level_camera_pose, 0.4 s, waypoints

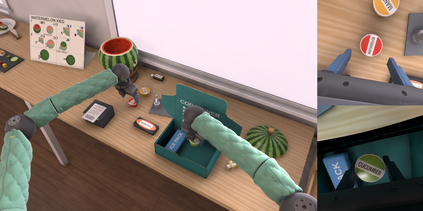R 124 1030 756, 9 99 14, 85 0 -53, 57. L -204 1024 1046, 9 99 14, 85 0 -53, 82. Base. Camera 1095, -3 72 69, 100 5 0
R531757439509599514585500447057 L449756512509599514585500447082 B500500500

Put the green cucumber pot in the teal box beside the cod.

R531768439510598515585500447068
